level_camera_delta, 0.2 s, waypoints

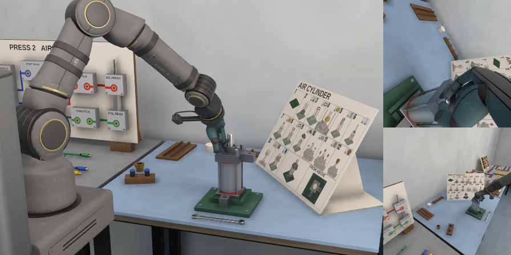R 63 467 1395, 16 99 -5, 28 0 96, 1, tips 15 28 91, 16 46 93, 6 37 53. Base. Camera 1414, -1 27 96, 100 2 0

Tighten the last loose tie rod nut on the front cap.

R500500499500529499499t503525481i506476477m500501500 B500500500
